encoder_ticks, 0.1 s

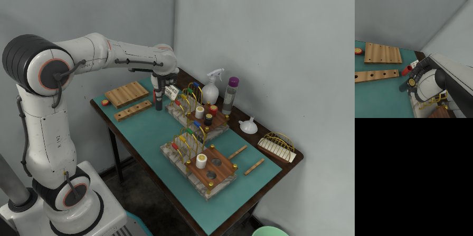R joints -12 4 113 26 42 -71, 576 210 142, 1 2 -100, 69 73 2, 27, tips 21 43 176, 34 93 178, 9 89 177, -14 61 80, -31 59 73. Torso joints 362. Base. Camera 44 -465 808, 51 52 -69, 75 -66 5
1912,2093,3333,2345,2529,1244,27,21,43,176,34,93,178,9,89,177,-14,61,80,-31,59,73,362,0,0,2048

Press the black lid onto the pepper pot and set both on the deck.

1941,2046,3325,2289,2584,1280,12,22,59,172,33,84,176,9,82,174,-14,62,79,-30,59,73,362,0,0,2048
